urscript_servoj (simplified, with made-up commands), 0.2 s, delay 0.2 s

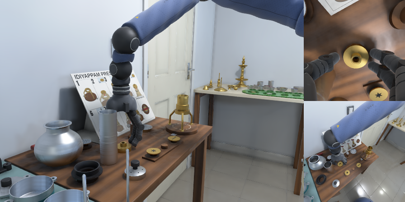R joints 115 15 -128 106 -54 15 -67, 721 -9 33, -1 0 -100, -41 -91 0, 62, tips 0 -43 177, 15 42 178, -15 41 178. Torso joints 626. Base. Camera 183 575 355, 56 -80 -21, -82 -58 1
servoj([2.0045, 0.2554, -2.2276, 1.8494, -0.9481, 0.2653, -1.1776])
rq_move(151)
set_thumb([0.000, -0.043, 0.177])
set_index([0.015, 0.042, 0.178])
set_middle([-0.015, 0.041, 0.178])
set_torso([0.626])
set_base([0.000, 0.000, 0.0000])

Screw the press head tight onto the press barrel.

servoj([1.9931, 0.2546, -2.2310, 1.8483, -0.9434, 0.2504, -1.1780])
rq_move(176)
set_thumb([0.000, -0.034, 0.177])
set_index([0.015, 0.033, 0.178])
set_middle([-0.015, 0.037, 0.178])
set_base([0.000, 0.000, 0.0002])
